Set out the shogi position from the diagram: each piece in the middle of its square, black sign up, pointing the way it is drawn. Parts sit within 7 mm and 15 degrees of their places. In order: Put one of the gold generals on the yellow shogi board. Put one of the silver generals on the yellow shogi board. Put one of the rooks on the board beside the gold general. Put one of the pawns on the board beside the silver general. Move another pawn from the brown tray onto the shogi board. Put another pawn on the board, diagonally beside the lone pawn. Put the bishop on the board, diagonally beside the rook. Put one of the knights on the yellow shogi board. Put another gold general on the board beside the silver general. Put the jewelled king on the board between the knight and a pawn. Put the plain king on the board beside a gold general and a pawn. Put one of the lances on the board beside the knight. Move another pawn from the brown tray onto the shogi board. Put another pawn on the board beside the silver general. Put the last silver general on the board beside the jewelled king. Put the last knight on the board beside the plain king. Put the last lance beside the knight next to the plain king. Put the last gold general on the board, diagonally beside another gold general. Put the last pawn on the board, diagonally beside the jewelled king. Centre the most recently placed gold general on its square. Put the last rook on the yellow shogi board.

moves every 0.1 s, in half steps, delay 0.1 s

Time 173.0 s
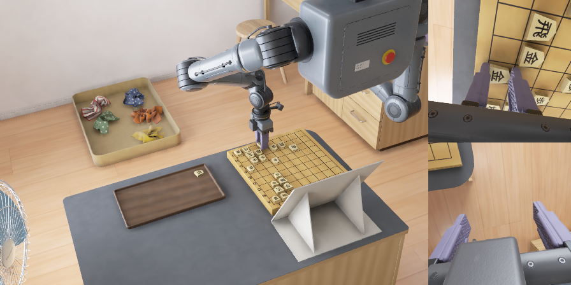C536 R584782722470595513459475588094e643763644 L525820674500600500540500408029e467719639

hold
hold
L500498500
L500486500
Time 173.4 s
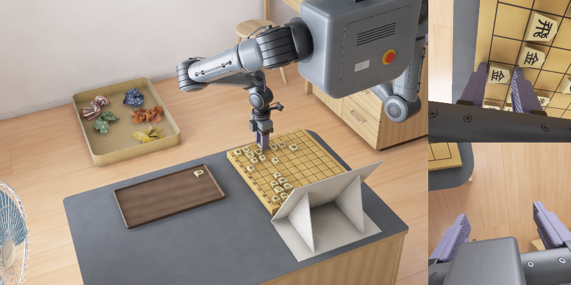C536 R584782722470595513459475588094e643763644 L525820673500600500540500409035e467719639

L498470499
L488460495500496502500
L474458488499488504509
L449472477494476510500
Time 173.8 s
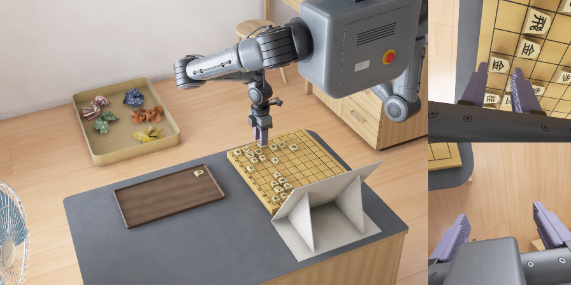C536 R584782722470595513459475587094e643763644 L523814673499600500543500410035e465717639

L428490464491466512500e476468485
L404500451487454515500e470450485
L388500442484448518500e468450477
L383498439481446517500e469452472
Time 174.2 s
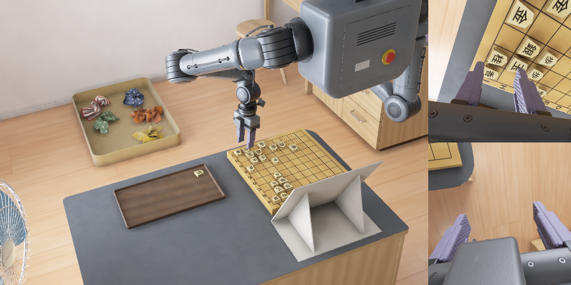C536 R584782722470595513459475587094e643763644 L505811664490599490567499426044e459709635

L384500437481444515500e473464463
L387506438478444513500e478480458
L391512437478446511500
L405522446480452509500
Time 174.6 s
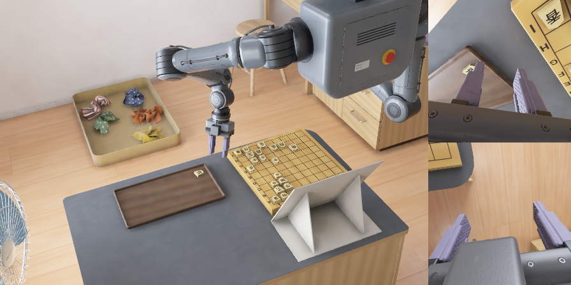C536 R584782722470595513459475588094e643763644 L479812650488595471592499460044e453701627

L422528455483460506500
L446526470488474503500
L467518483492484502500
L486510493
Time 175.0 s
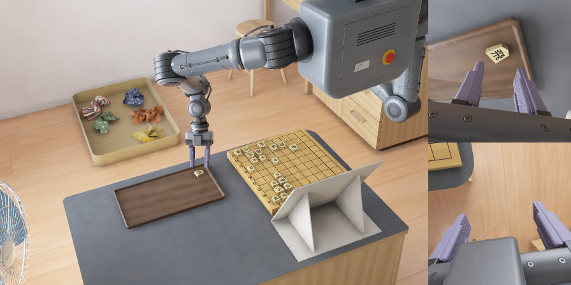C536 R584782722470595513459475588094e643763644 L464817641494590457599500486044e452703622

hold
hold
hold
L500514500500502500500
L500528500500506500500
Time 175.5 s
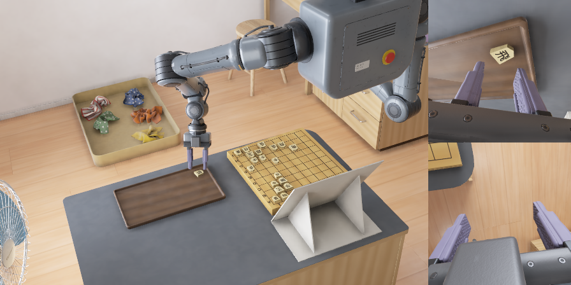C536 R584782722470595513459475587094e643763644 L463818641495590457599500488044e453704622

L502530500
L500522500
L500514500
L500510500502500500486
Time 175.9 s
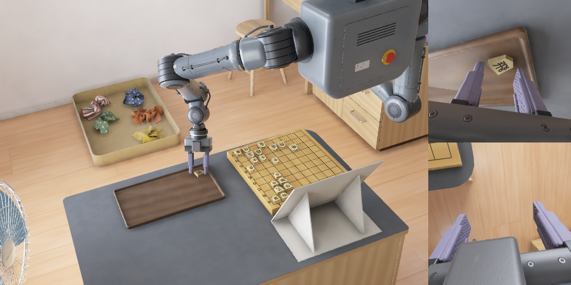C536 R584782722470595513459475588094e643763644 L463824641493590457599500485044e454707624

hold
L498500500500500500500
hold
L500498500
